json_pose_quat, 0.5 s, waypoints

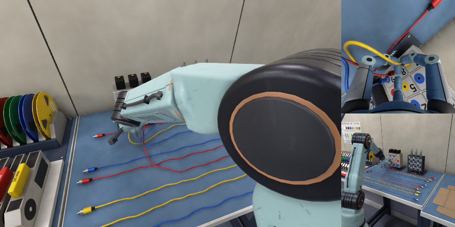R 596 176 50, 67 0 -74, 73 19 66, 4, tips 0 -7 132, 13 7 132, -7 4 133. Base. Head -18 38. Camera 76 183 488, 75 -24 -62, -31 -95 0
{"arm": {"position": [0.596, 0.176, 0.050], "rotation": [0.277, 0.597, 0.719, 0.226], "gripper": 0.004, "thumb": [0.000, -0.007, 0.132], "index": [0.013, 0.007, 0.132], "middle": [-0.007, 0.004, 0.133]}, "base": [0.000, 0.000, 0.000], "head": [-0.314, 0.664]}

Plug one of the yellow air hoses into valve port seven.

{"arm": {"position": [0.603, 0.177, 0.049], "gripper": 0.021, "thumb": [0.000, 0.015, 0.113], "index": [-0.017, -0.010, 0.104], "middle": [0.020, -0.012, 0.101]}}
